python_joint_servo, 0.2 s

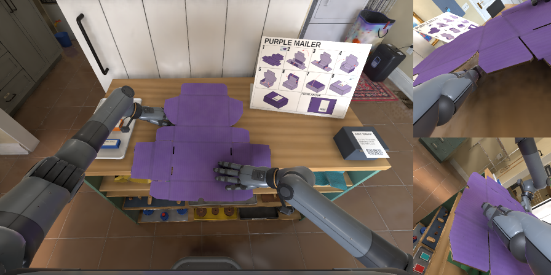R joints -9 47 -32 121 61 -37 -57, 419 -129 804, 32 15 -93, 20 95 22, 29, tips 58 103 74, 33 142 97, 6 155 99, -22 145 97. L joints 41 29 -24 53 86 -64 -77, 667 193 825, 12 -16 -98, -29 94 -19, 27, tips 58 -103 74, 33 -144 96, 6 -150 106, -22 -144 97. Torso joints 718. Base. Head 0 53. Camera 124 0 1465, 61 0 -79, 0 -100 0
right.servo_j([-0.156, 0.827, -0.550, 2.105, 1.069, -0.653, -0.992])
right.gripper.move(0.029)
right.move_thumb(0.058, 0.103, 0.074)
right.move_index(0.033, 0.142, 0.097)
right.move_middle(0.006, 0.155, 0.099)
right.move_ring(-0.022, 0.145, 0.097)
left.servo_j([0.710, 0.500, -0.412, 0.917, 1.493, -1.118, -1.336])
left.gripper.move(0.027)
left.move_thumb(0.058, -0.103, 0.074)
left.move_index(0.033, -0.144, 0.096)
left.move_middle(0.006, -0.150, 0.106)
left.move_ring(-0.022, -0.144, 0.097)
torso.move(0.718)
base.move(0.000, 0.000, 0.000)
head.move(0.000, 0.919)

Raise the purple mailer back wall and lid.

right.servo_j([-0.097, 0.838, -0.550, 2.100, 1.105, -0.776, -0.885])
right.gripper.move(0.027)
right.move_index(0.033, 0.140, 0.099)
right.move_middle(0.006, 0.152, 0.102)
right.move_ring(-0.022, 0.144, 0.097)
left.servo_j([0.721, 0.477, -0.424, 0.916, 1.479, -1.109, -1.323])
left.gripper.move(0.026)
left.move_index(0.033, -0.145, 0.094)
left.move_middle(0.006, -0.153, 0.102)
